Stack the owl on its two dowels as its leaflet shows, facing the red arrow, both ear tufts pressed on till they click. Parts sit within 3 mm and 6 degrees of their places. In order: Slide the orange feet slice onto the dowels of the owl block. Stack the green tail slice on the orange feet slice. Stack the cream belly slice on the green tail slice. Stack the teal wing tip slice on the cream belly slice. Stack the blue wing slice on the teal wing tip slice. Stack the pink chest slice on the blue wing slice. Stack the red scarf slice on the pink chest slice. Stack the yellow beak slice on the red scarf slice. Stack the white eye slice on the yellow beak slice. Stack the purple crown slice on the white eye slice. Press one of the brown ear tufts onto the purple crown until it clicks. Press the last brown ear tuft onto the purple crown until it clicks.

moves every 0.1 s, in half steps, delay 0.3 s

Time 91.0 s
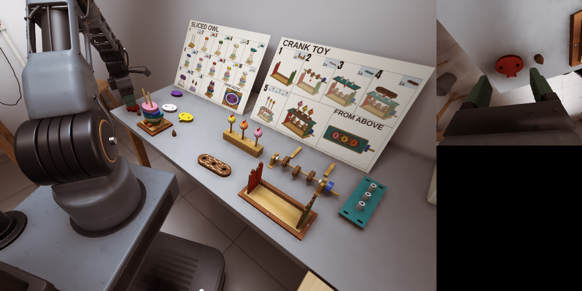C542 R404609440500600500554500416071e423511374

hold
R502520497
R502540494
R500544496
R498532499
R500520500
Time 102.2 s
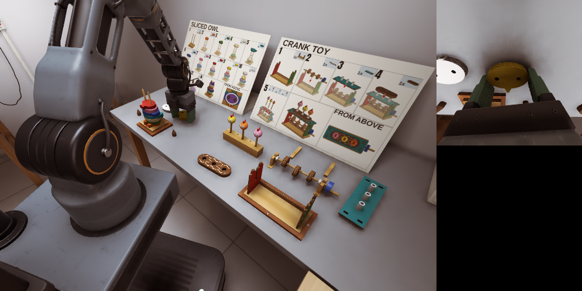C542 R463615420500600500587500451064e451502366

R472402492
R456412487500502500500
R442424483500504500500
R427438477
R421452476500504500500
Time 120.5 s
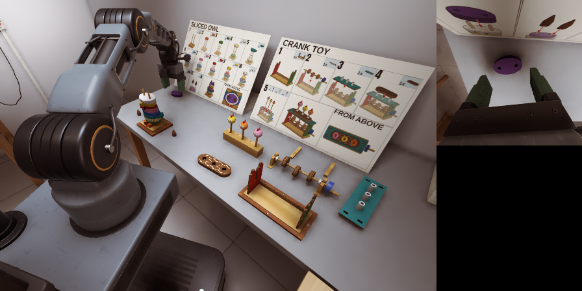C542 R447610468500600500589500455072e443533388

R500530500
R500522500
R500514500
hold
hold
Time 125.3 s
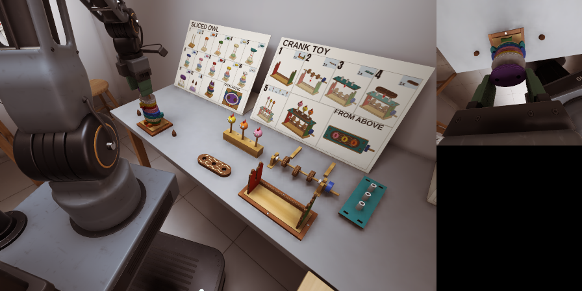C542 R434582409500600500574500433057e437485339

hold
hold
R500512500
R500522500
R500522500
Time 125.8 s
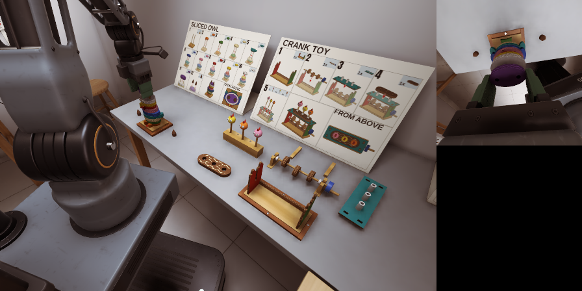C542 R434584409500600500574500433057e437485340

R500514500
hold
R500502500
hold
hold
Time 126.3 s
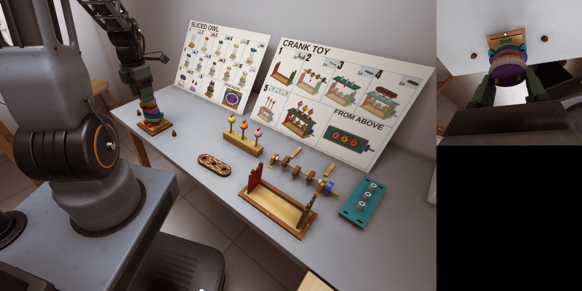C542 R434588409500600500574500433057e437486342

R500500500500500500513
hold
hold
hold
hold
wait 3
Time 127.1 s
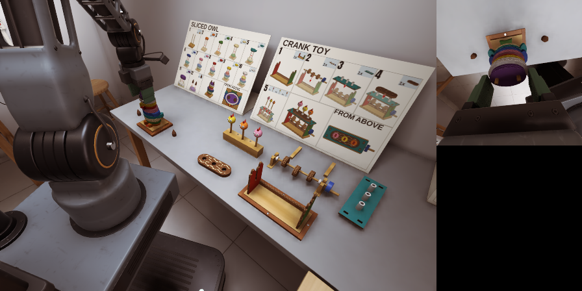C542 R434588408500600500574500433070e437486342

R498472503
R491450511
R471454534
R451476559
R442502570
R442524565500502500461
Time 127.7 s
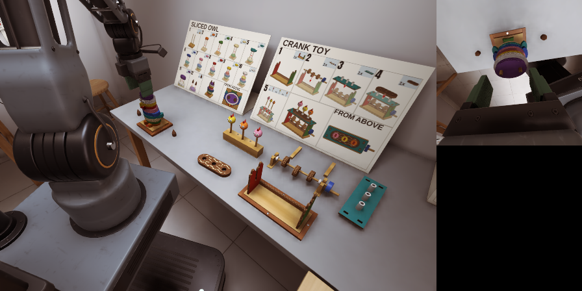C542 R433581410500600500574500433070e437485340

R453550556
R463572543
R476588527
R486592515
R493584507
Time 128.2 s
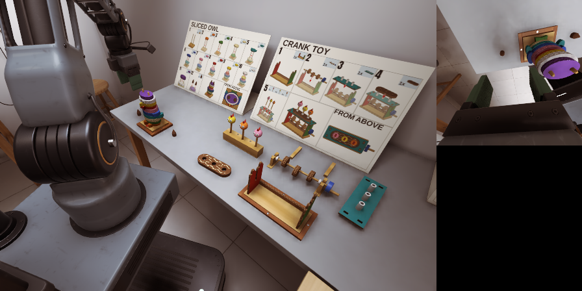C542 R419587427501600499574499433067e432492354

R498570503
R500540500
hold
hold
hold
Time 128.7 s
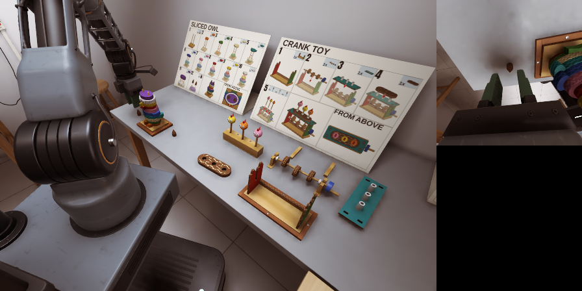C542 R416608430500600500574499433031e428502367

hold
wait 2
R502524501
R503548499
R501550498
R500534500
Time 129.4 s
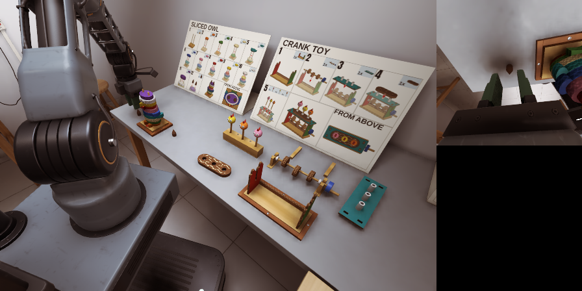C542 R416609430500600500574500433031e428503367

R500520500
R500512500
hold
R500502500
R500500500500500500469
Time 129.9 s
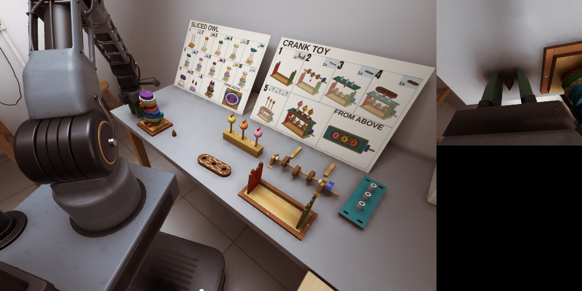C542 R416618430500600500574500433031e427508372

hold
hold
hold
hold
hold
hold
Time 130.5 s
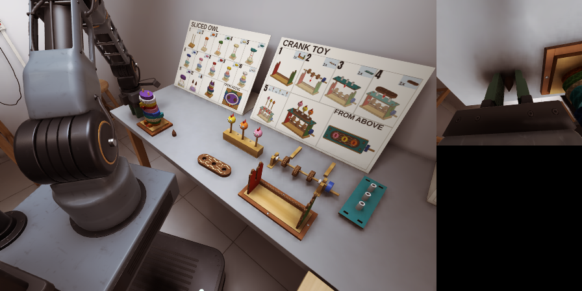C542 R416619430500600500574500433019e427508372

hold
R500466500
R503430499
R508402495
R514396490
R525396483
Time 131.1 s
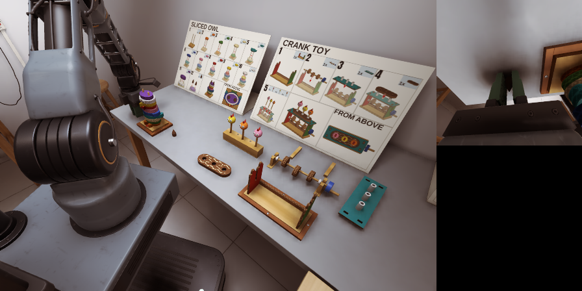C542 R416617430500600500574500433014e428507371

R538400474
R551410464
R558424456
R553452460
R545472469
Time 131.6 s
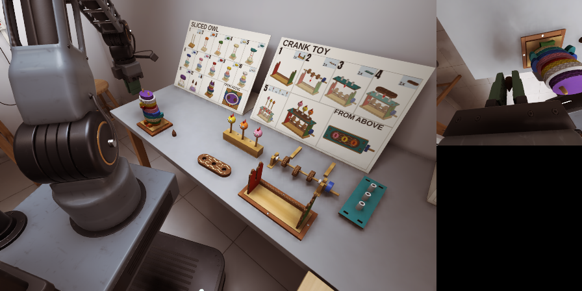C542 R421590426500600500574500433014e432493356

R532488480
R521492485
hold
R504498498
hold
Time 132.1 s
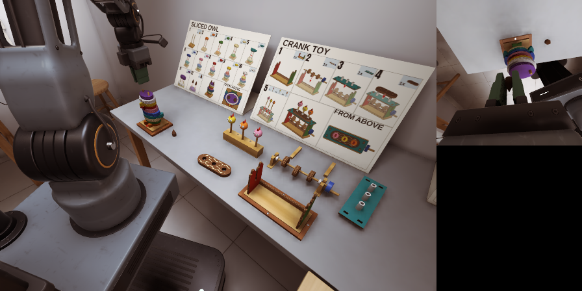C542 R434577417500600500574500433014e437487343

hold
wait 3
R494508494
R489516488
R490520489
R496520495
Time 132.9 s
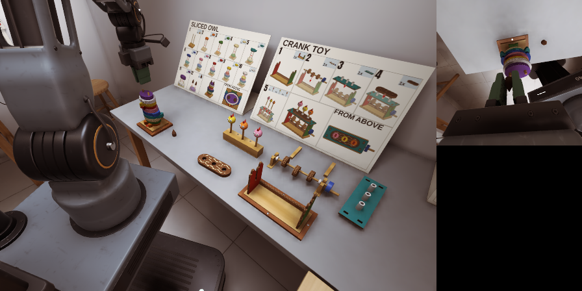C542 R435577416500600500574500433014e438486342

R499516497
R498512499
R500508500
R500508500
hold
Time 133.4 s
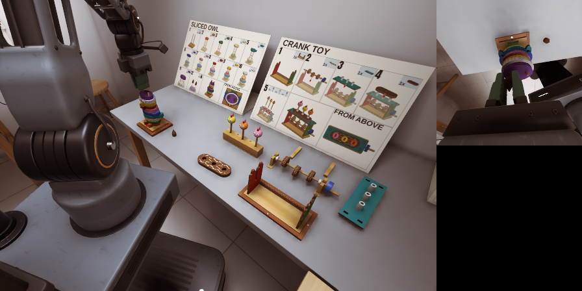C542 R433582414500600500574500433014e437486343

R500502500
hold
hold
R500504500
R500508500
R500510500
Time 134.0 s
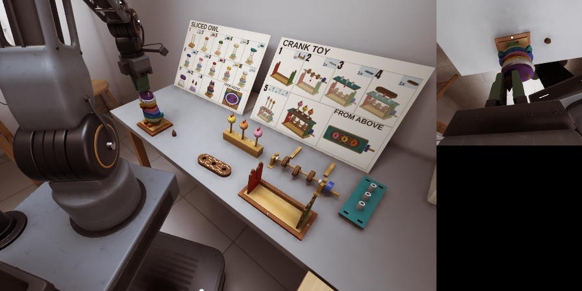C542 R433583414500600500574500433014e437487344

R500508500
R501506498
R501508498
R500508500
hold
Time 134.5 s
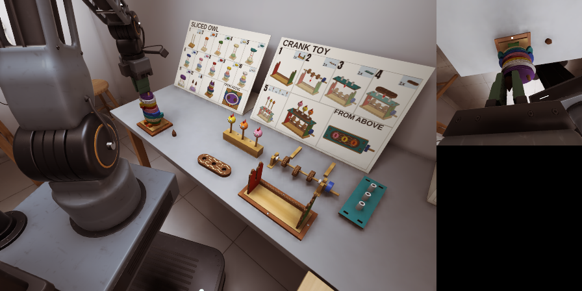C542 R433585414500600500574500433014e437487344

R500504500
R500500500
hold
hold
R500500500500500500510
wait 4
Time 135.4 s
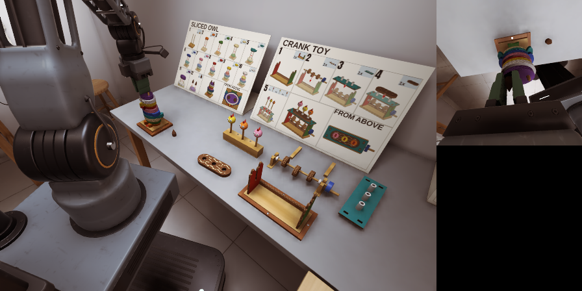C542 R433585414500600500574500433014e437487344

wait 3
R503468499500500500507
R509440494
R532448475
R557476458
R571512448
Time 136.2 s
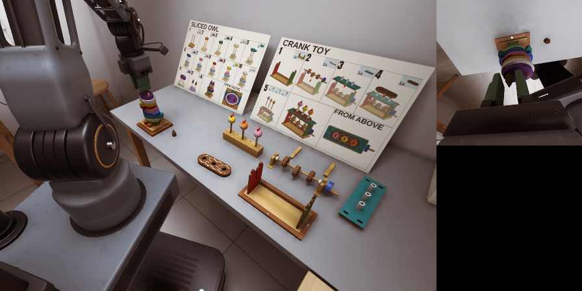C542 R434580414500600500574500433024e437487343

R572542446
R563566452
R553578460
R539590468
R528596478
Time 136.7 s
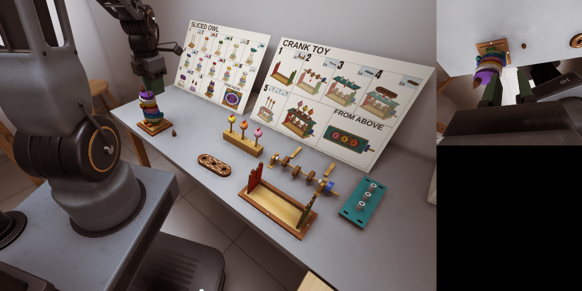C542 R449581402500600500574500433031e441483333

R516590486
R507574493
R502544497
hold
hold
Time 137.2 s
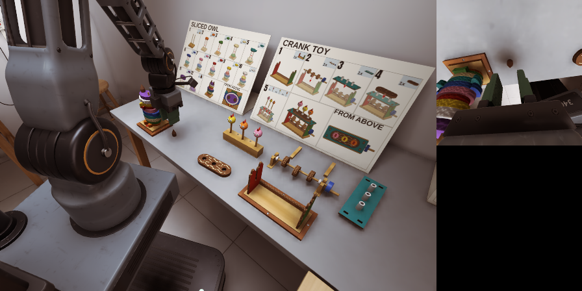C542 R457605396500600500574500432031e446487344

hold
R500500500
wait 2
R502524501
R502546501
R502548501
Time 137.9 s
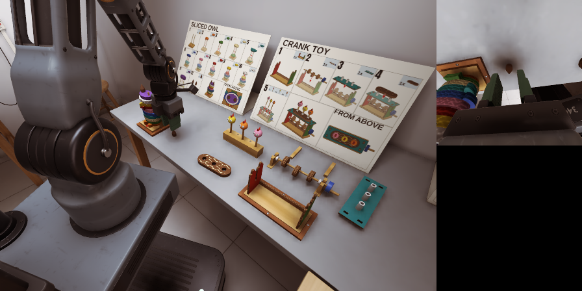C542 R458608396500600500574500433031e447489349

R500534500
R500520500
R500512500
hold
R500502500
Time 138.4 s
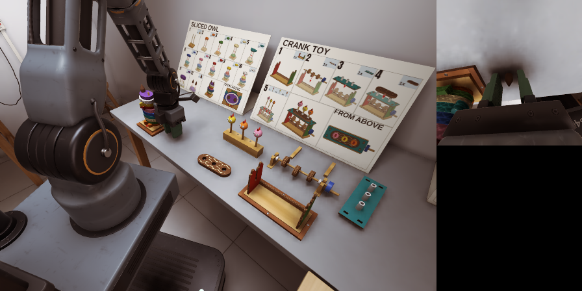C542 R458617396500600500574500432031e448494356

R500500500500500500469
R500500500
hold
hold
hold
hold
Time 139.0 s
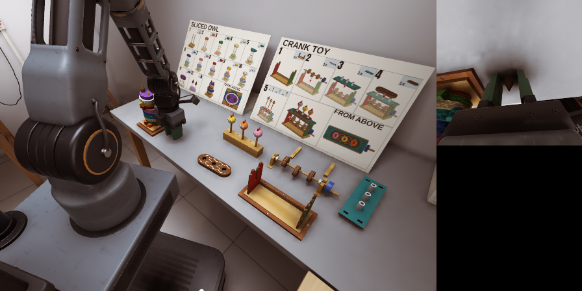C542 R458619396500600500574500433031e449495357

hold
hold
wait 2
R500468500
R500432500
R496406502
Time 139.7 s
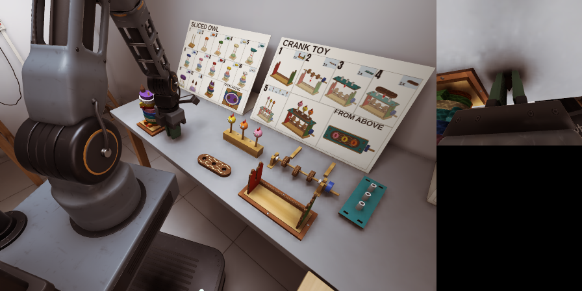C542 R458619396500600500574500433013e449495357

R493400507
R484396518
R472398525
R459408535
R449424543
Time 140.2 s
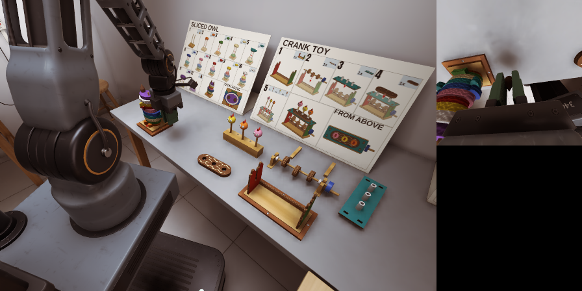C542 R457601397500600500574500433013e445487343

R450448546
R458472537
R469484527
R479490518
R489496510
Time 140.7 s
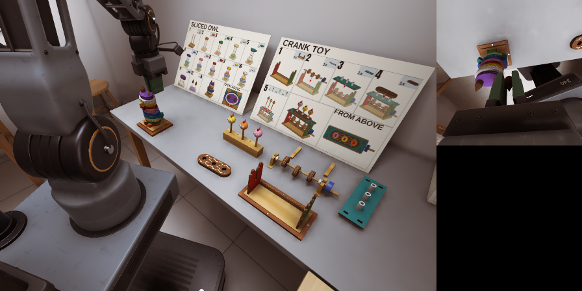C542 R446579406501600500574499433013e440484335

hold
hold
hold
hold
hold
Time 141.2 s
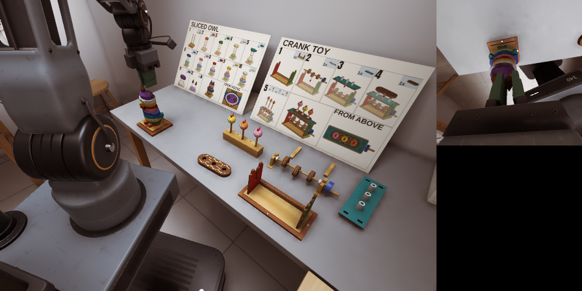C542 R441577410500600500574500433013e439484337

hold
R491508492
R484516485
R485520486
R494520494
R498516499
R498512499
R500508500
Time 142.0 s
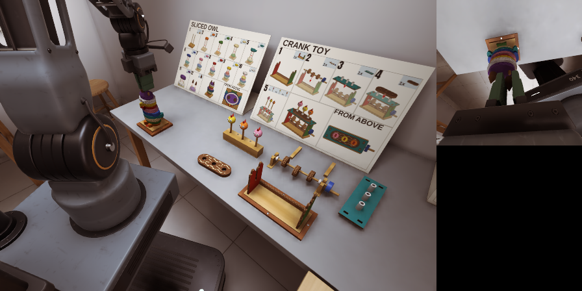C542 R439580408500600500574500433013e439484337

R500508500
hold
hold
R500500500
R500496500
R500496500
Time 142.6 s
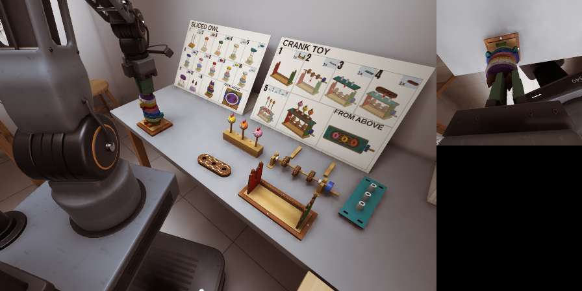C542 R439582408500600500574500433013e439485338

hold
R498500499
R498504499
R500506500
R500508500
hold
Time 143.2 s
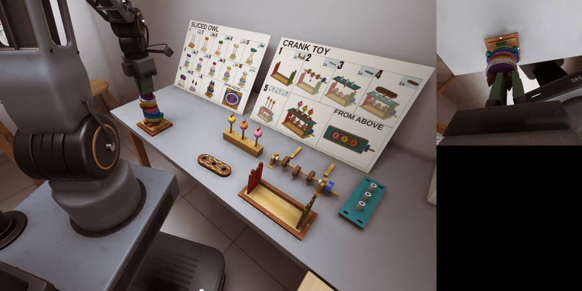C542 R439582408500600500574500433013e439485338

hold
R500500500
R502496501
R503496502
R503496502
R503502502
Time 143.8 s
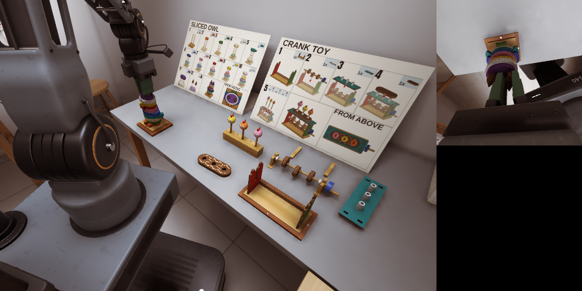C542 R438582407500600500574500433013e439485338

R502506501
R500506500
R500506500
hold
hold
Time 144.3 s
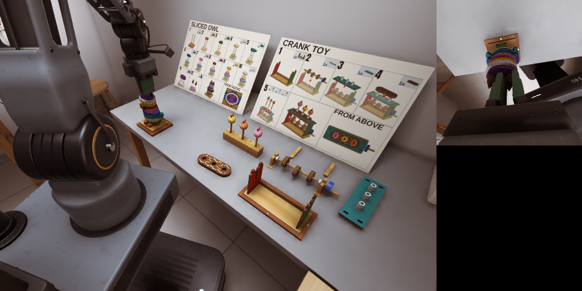C542 R439582408500600500574500433013e439485338

hold
R498506499
R498510499
R500510500
R500506500
R500508500
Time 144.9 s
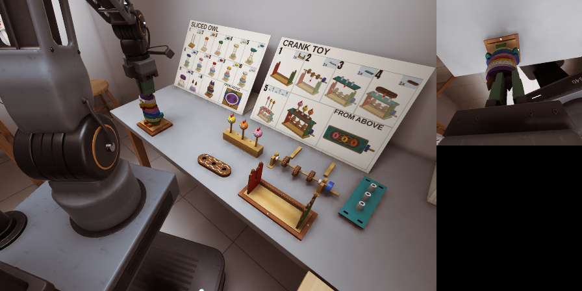C542 R439584408500600500574500433013e439485339

R498510499
hold
hold
R498506499
R498502499
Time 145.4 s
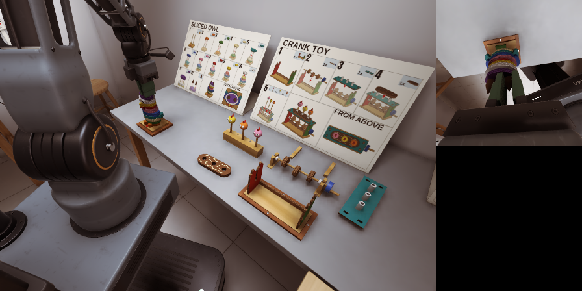C542 R439585408501600500574500433013e439485340

hold
hold
R498502499499500502510
hold
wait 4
R500464500
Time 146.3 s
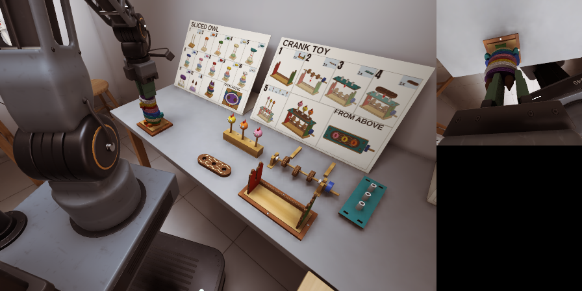C542 R439585408500600500574500433023e439485340

R503428499500500500540
R515408488501500498540
R530410474500500500540
R551428452500500500540
R567454438500500500540
R569474435498500499540
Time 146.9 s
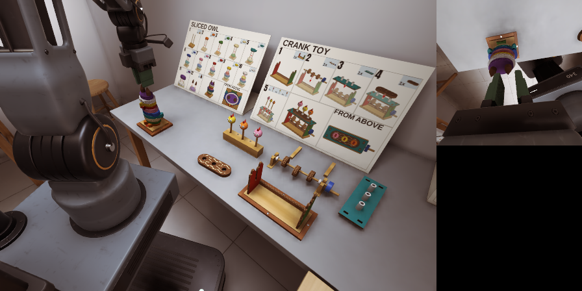C542 R440572407500600500574500433023e439483332

R562484442498500499540
R536494466498500499540
R513498487498500499536
hold
hold
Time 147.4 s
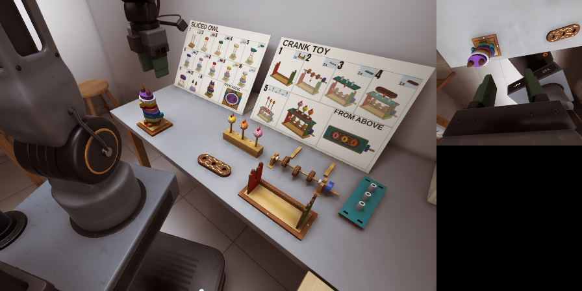C542 R456560393500600501574500433058e439481315

hold
hold
hold
hold
hold
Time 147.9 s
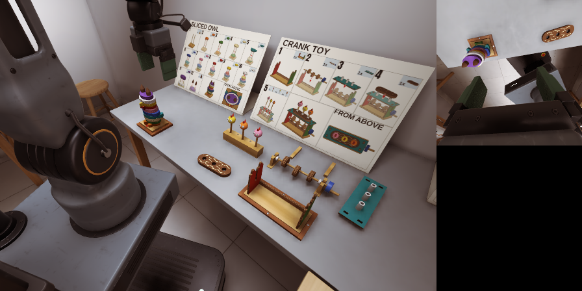C542 R457560391500600500574500433094e438481314

hold
hold
hold
hold
hold
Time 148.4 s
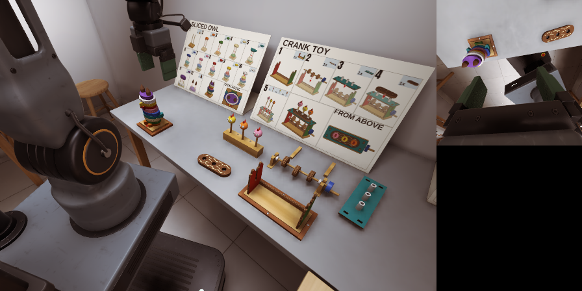C542 R457560391500600500574500433094e438481314

hold
hold
hold
hold
hold
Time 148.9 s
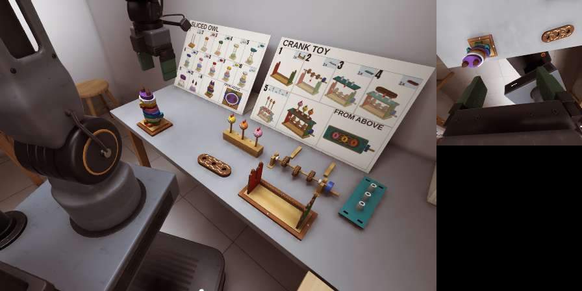C542 R457560391500600500574500433094e438481314

done
